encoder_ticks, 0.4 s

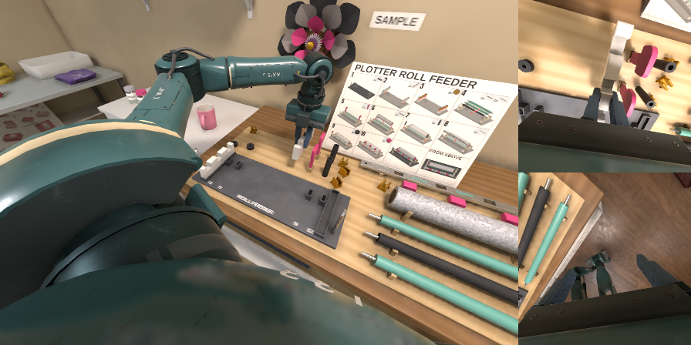R joints 144 77 -126 125 -71 98 -114, 329 -328 1042, 0 0 -100, -34 -94 0, 110. L joints 96 59 -95 92 -87 90 52, 490 342 952, 1 0 -100, 34 -94 0, 18. Torso joints 366. Base. Head 50 45. Camera 82 62 1296, 45 54 -71, 77 -64 0
3684,2925,617,3472,1239,3162,746,110,3138,2722,971,3090,1056,3072,2642,18,366,0,0,2048,2617,2561

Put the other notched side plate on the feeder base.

3686,2924,619,3471,1242,3164,745,110,3220,2702,990,3165,1119,3154,2742,0,365,0,0,2048,2615,2560
